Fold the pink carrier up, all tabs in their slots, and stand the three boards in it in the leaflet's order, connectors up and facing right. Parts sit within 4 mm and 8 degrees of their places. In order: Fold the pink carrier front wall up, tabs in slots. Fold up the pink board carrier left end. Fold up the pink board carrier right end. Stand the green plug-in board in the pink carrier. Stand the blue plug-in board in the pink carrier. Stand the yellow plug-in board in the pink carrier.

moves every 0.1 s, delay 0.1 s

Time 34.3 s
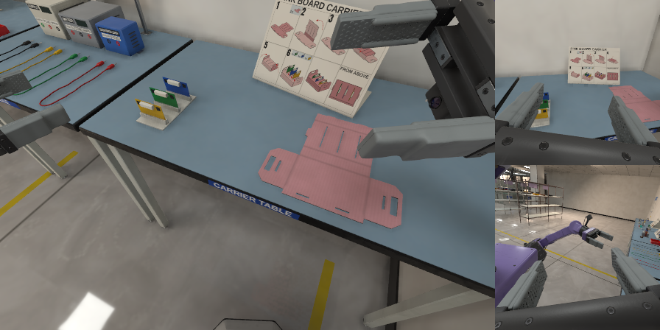C551 R523526291400507496494470595094e635567251 L427554328559507580579516440094e376598217 E502551

hold
R500498500 L500498500
R500492500e500492500 L500492500e500492500
R500484500e500483500 L500483500e500483500
R500475500e500476500 L500475500e500476500
R500470499e499473502 L500470499e499472502
R500469500e499473503 L500470500e498473503
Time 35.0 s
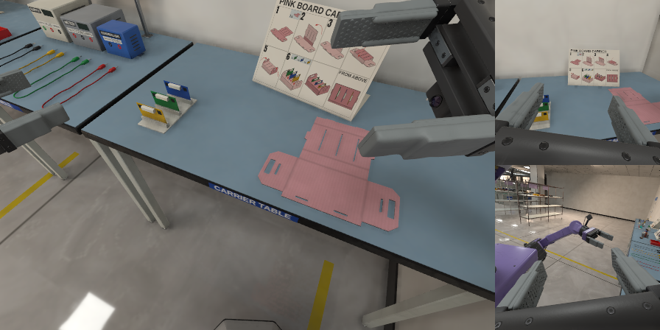C551 R523526291400507496494470595094e635565251 L427554328559507580579516440094e376596217 E502551

R500474500e500476501 L500474500e499476501
R500476500e500477500 L500476500e500477501
R500478500e500477499 L500477500e500477500
R500478500e500477499 L500478500e500478500
R500479500e500478500 L500479500e500478499
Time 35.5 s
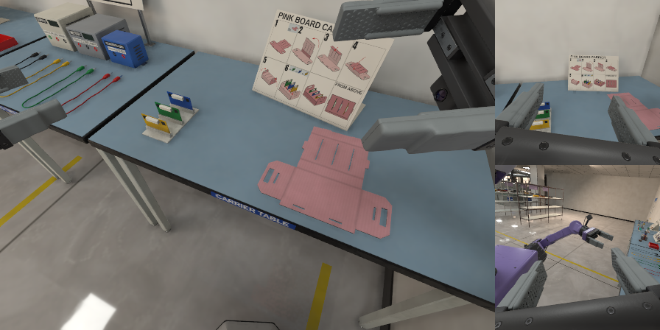C551 R523524291400507496494470595094e635565251 L427552328559507580579516440094e376596218 E502551

R500478500e500479500 L500479500e501479499
R500480500e501478498 L500480500e502478498
R500486500e501481497 L500485500e502482497
hold
hold
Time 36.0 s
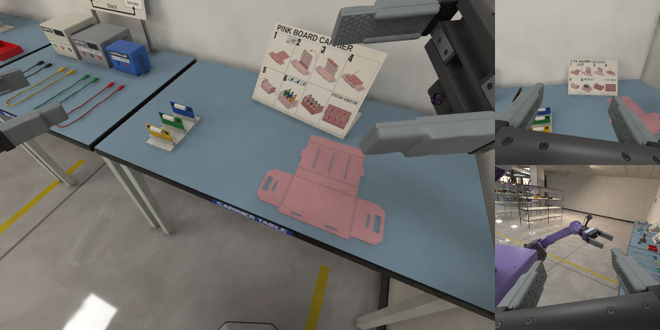C551 R523526291400507496494470595094e635566251 L426554328559507580579516440094e376598217 E502551

hold
R500499500
hold
hold
B500500501
B500500508
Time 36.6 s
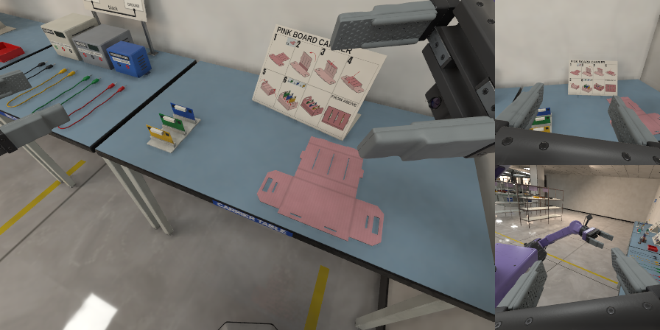C551 R523526291400507496494470595094e635567251 L426554328559507580579516440094e376598217 E502551

B500500518
L500500500 B500500529
L499500499 B500500538
B500500548
R499500500 L499500499 B500500556
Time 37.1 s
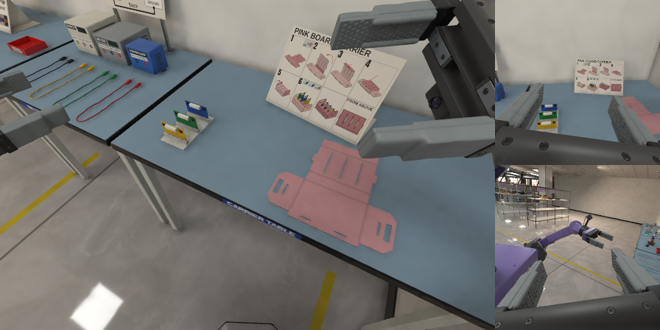C551 R523526291400507496494470595094e634567253 L426554328559507580579516440094e376598214 E502551

L499500499 B500500564
B500500570
B500500575
B500500578
B500500580
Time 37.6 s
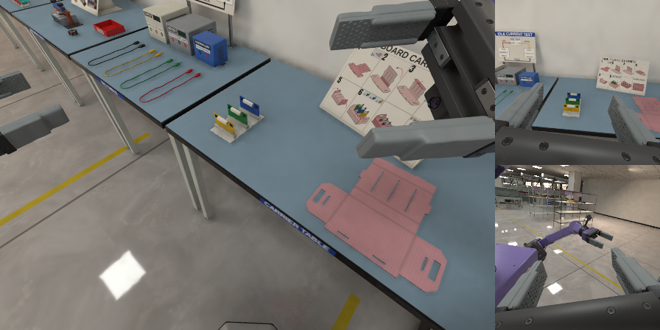C551 R523526291400507496494470595094e634566255 L426554328559507580579516440094e377598213 E502551

B500500581
B500500581
B500500580
B500500576
B500500571
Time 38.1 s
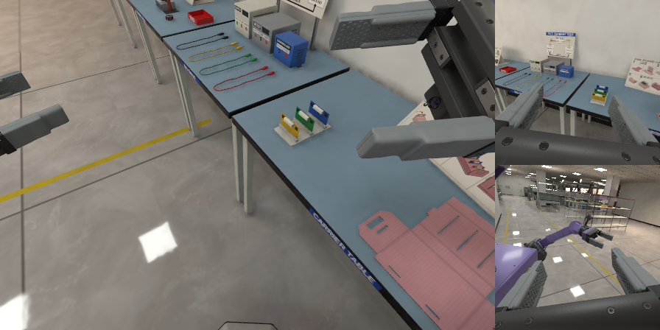C551 R523526291400507496494470595094e634566254 L426554328559507580579516440094e377598213 E502551

B500500565
B500500558
B500500549
B500500540
B500500531
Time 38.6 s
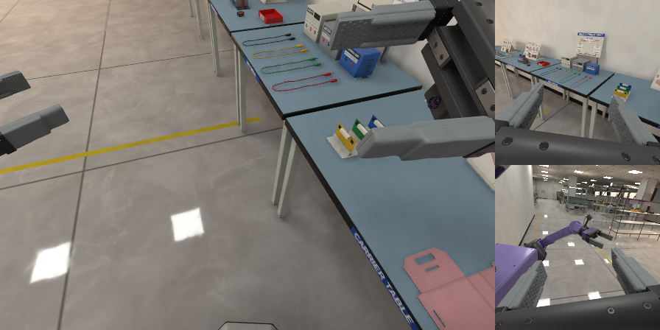C551 R523526291400507496494470595094e635566253 L426554328559507580579516440094e377598215 E502551

B500500521
L501500501 B500500510
L502500501 B503500502
R502500500 B510500499
B520500499
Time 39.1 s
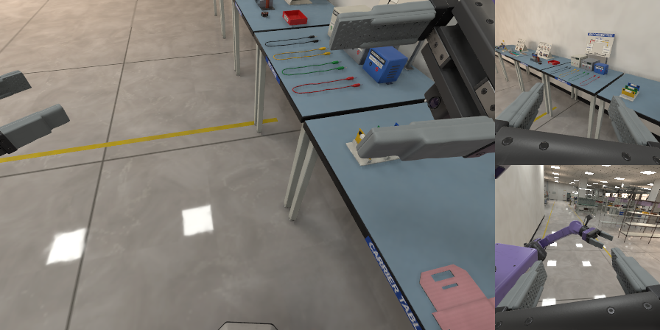C551 R523526291400507496494469595094e635567252 L427554328559507580579516440094e376598218 E502551

B530500500
B538500500
B546500500
B553500500
R500500501 B559500500
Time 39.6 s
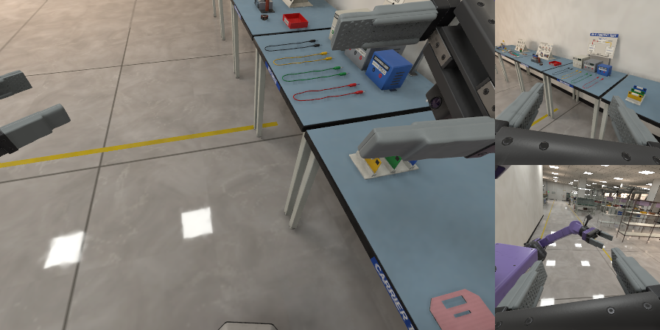C551 R523526291400507496494470595094e635567254 L427554328559507580579516441094e377598220 E502551

R500500502 L500500502 B564500500
B568500500
B570500500
B570500500
B570500499
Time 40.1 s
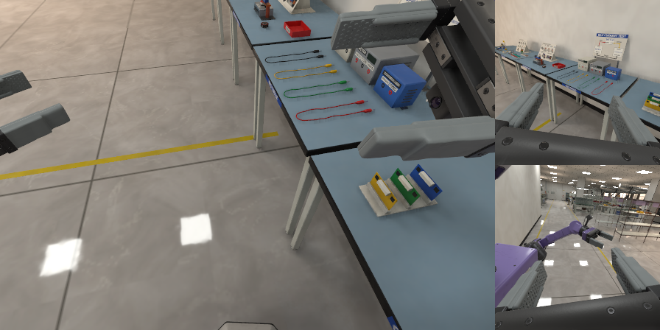C551 R523526291400507496494470595094e635566254 L427554328559507580579516440094e376598220 E502551

B568500499
B565500500
B560500500
B554500500
B547500500
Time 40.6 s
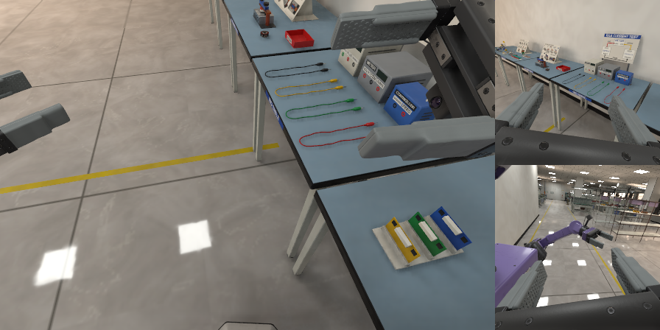C551 R523526291400507496494470595094e635566253 L427555328559507580579516440094e376598219 E502551

B539500500
B531500500
B522500500
B512500500
B504500499
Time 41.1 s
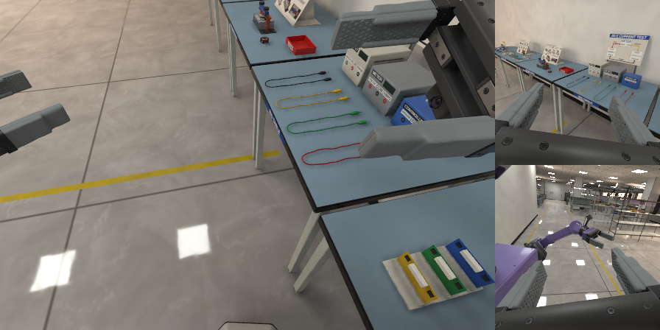C551 R523526291400507496494470595094e635566250 L427555328559507580579516440094e376598216 E502551

B500500494
B499500487
B500500478
B500500471
L502500502 B500500464
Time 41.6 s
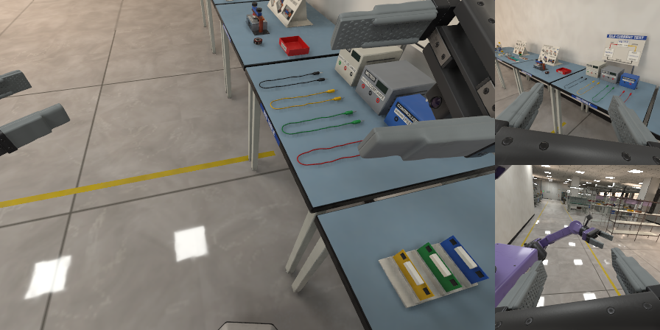C551 R523526291400507496494470595094e636567249 L427554328559507580579516440094e376598219 E502551

B500500458
B500500451
B500500445
R501500500 B500500439
B500500434
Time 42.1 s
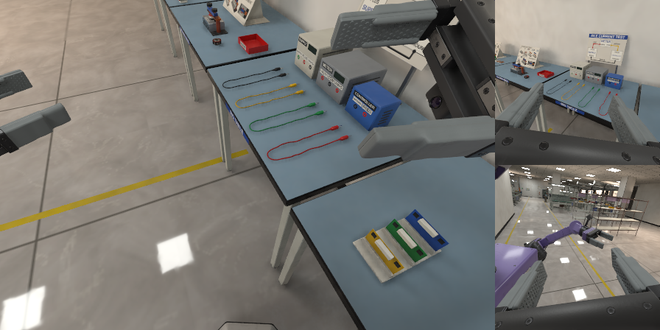C551 R523526291400507496494470595094e636567247 L427554328559507580579516440094e376598220 E502551

L501500500 B500500429
L501500500 B500500426
B500500422
B500500419
B500500417
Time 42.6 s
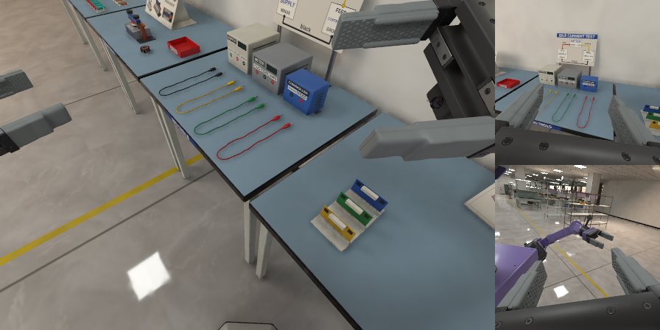C551 R523526291400507496494470595094e636567246 L427554328559507580579516440094e376598221 E502551

B500500416
B500500415
B500500414
B500500414
B500500416
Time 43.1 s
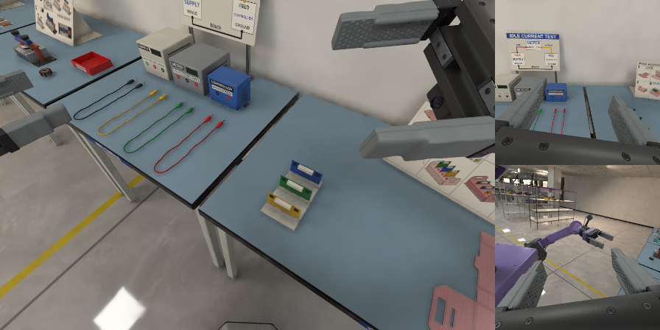C551 R523526291400507496494470595094e636567246 L427554328559507580579516440094e376598221 E502551

B500500418
B500500421
B500500424
B500500428
B500500432
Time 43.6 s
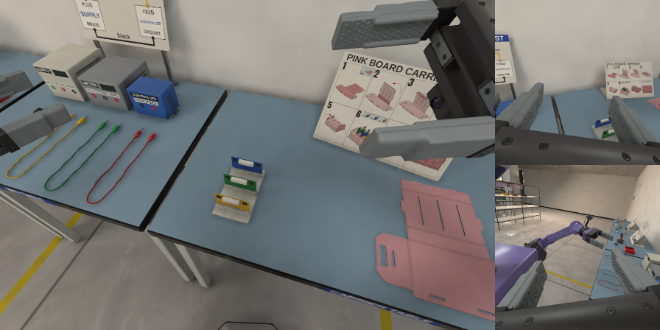C551 R523526291400507496494470595094e636567247 L427554328559507580579516440094e376598220 E502551

B500500437
B500500442
B500500448
L499500499 B500500455
B500500462
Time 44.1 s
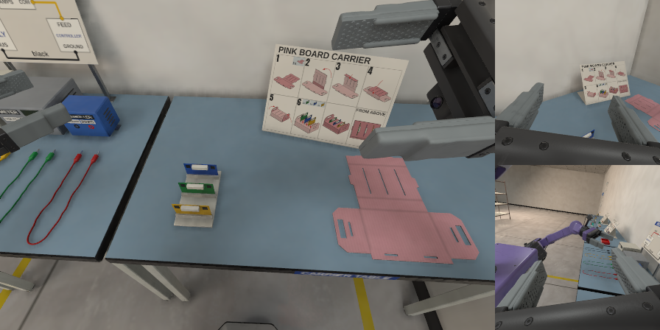C551 R523526291400507496494470595094e636567248 L427554328559507580579516440094e376598219 E502551

B500500468
B500500475
B500500483
R499500500 L499500500 B500500491
hold
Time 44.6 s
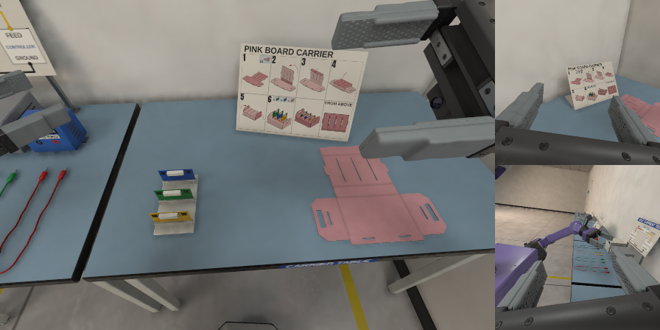C551 R523526291400507496494470595094e635567250 L427554328559507580579516440094e376598217 E502551

hold
hold
hold
hold
E493503
E471512
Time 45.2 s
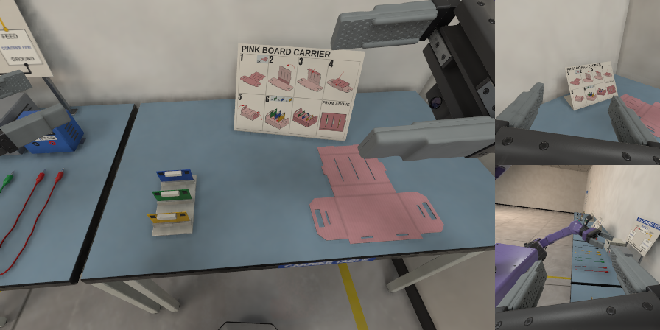C551 R522526291400507495493470595094e635566251 L426554328559507581579516441094e376598216 E502551

E443525
E422534
E421534
E442525
hold
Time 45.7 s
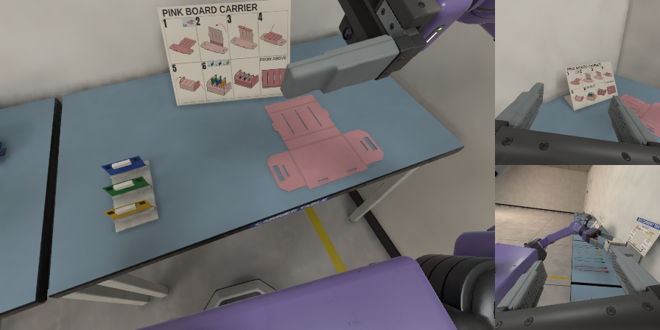C560 R502524296408507462462470587094e621564296 L398552299529507595594516470094e388595177 E483559

hold
hold
hold
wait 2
R500508511502501497494 L512505505498503501500
R500517524504503494483 L526511510496507501500
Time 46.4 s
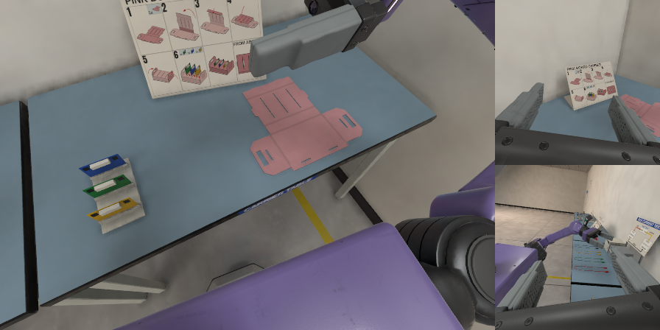C561 R499523296409507458458470586094e618564301 L396551294525507597595516475094e391595172 E480560

R500528539506505490500 L541518516494511502500
R501535548508506488489 L550522520492513503496
R501538553509507487500 L556525521491515503500
R501539554510508486490 L557526521491515503494
R501539554510508486500 L557526520491516503500
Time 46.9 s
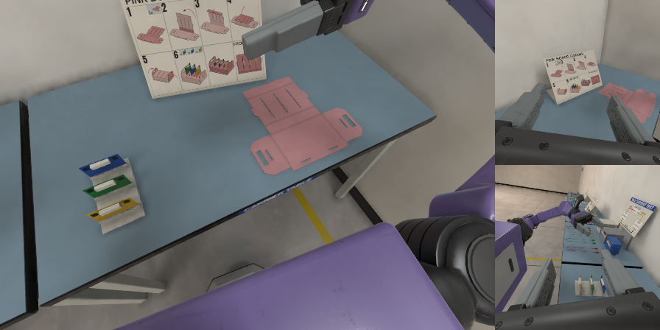C561 R499537315409526467460467585056e616564304 L416560302541518589588516456088e383587180 E480560

R501540553509507486489 L556526520491515503500
R501540553509507486500 L556526520491515503500
R502540554509508486490 L556527520491515503497
R502540554510508486500 L556527520491516504500
R502540553510508485489 L555527520491516504500
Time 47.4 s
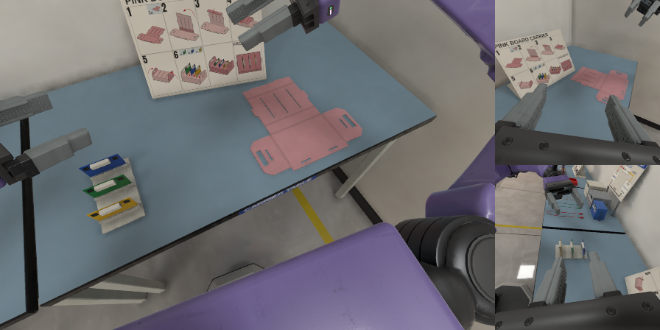C561 R500555339414548482462463585035e611563309 L441572311560533573574512434085e373570199 E480560

R502540553510508485500 L555527519491515503500e495463564
R503540553510508486489 L554528519491515503497e501470568
R503540552510507486500 L554528519491515503500
R503540552510507486493 L554528519492515503500
R503540552510508486500 L554528519493513502500
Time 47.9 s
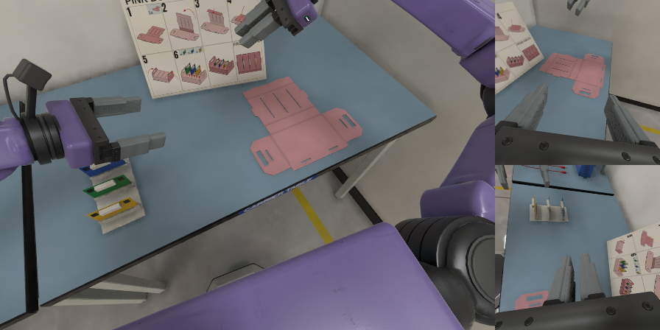C561 R501574363426567500462459583002e604562315 L466585320573546551555505417082e374557230 E480560

R503541552510508486495 L553528520494510501500
R503541551510508486500 L551528521
R504541550510507486500 L551529522499502500497
R504542550510507487500 L550530522500500500497
R504542549510508487500 L550530522
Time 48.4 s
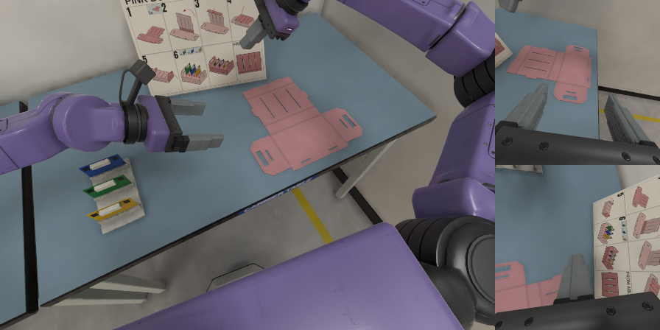C561 R503593386443581518462456581000e594561322 L490598329577550539545499411079e387553257 E480560

R504543549510508487500e472508515 L548531522
R503543547510508486500 L547533522
R503545546511507486500 L546535521
R503546544511507486500 L545537521
R503548542510507488500 L543539520
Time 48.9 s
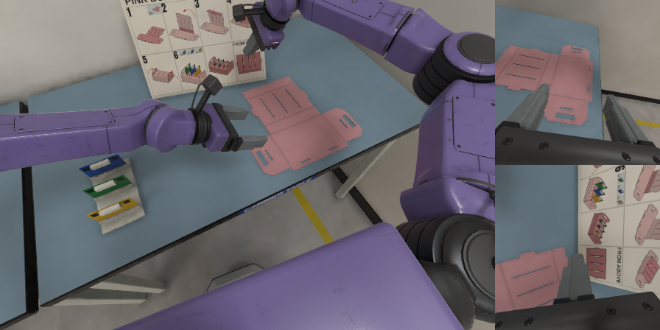C561 R504613407464587535461452579000e580565328 L512614338577550538545499411079e408552277 E480560

R502549537508506490500 L540541519
R501547530505504494500 L533541516
R500542523 L525539513e533524516
R499536515 L515534509e522525511
R499530508 L508529505e515520507
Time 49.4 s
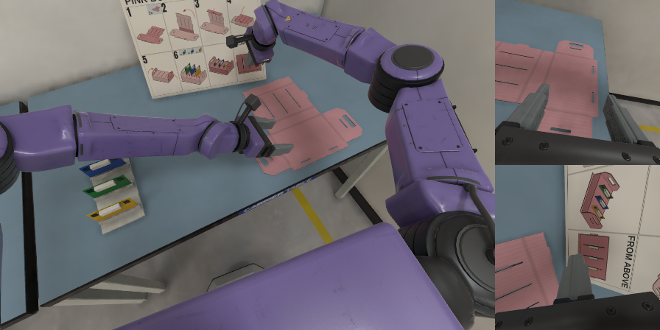C561 R506634422477587544461451578000e566574331 L528632345577550539545499411079e425562286 E480560

R499518503501500500500 L503518503e506513503
Le504507502
hold
hold
hold
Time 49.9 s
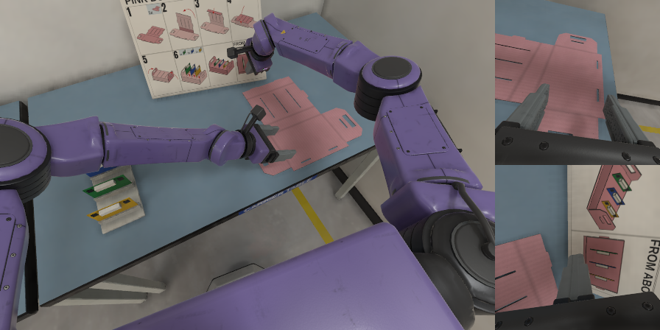C561 R505640423477587544460450577000e565577331 L530638346577550539545500411079e427566287 E480560

R500500500
hold
R500502500 L501504500
R500505499 L504511499
R501509498500501500500 L506517499500501500500
R502513498 L507520500
R503516498500501500500 L505521500501501500500
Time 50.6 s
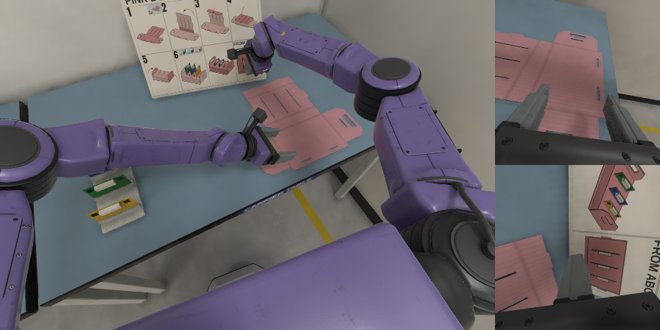C561 R506642423478587545461450577000e565578331 L531642346577550539545500411079e428571288 E480560

R502517497500501500500 L505521500
R502516497 L504520499
R501513498 L503518499
R501511499 L501514499
R500510499 L500511500
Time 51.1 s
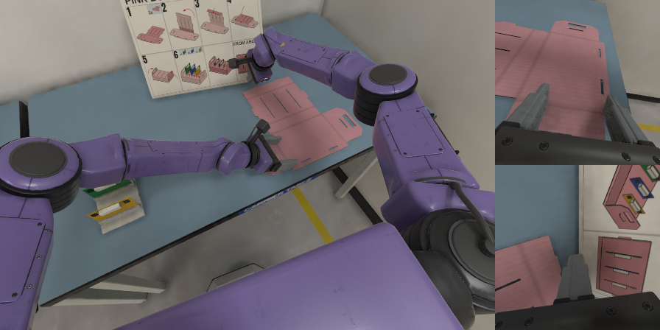C561 R506649422478587545462450578000e565581331 L533651346578550539544500410079e430579288 E480560

R500507499 L500509500
hold
hold
R502502501
R502501501
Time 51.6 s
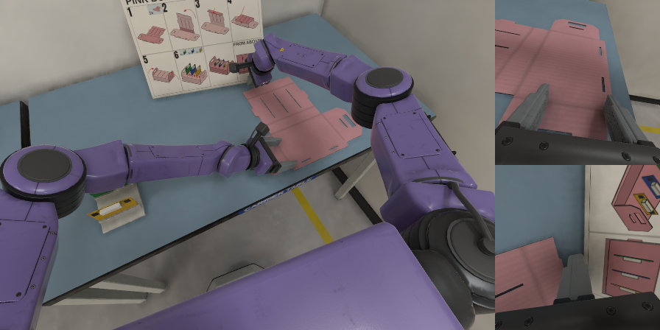C561 R507651422478587545462450578000e565582331 L533652346578548539545500410079e429581288 E480560

hold
R501504501
R502511499
R504513497
R505510494
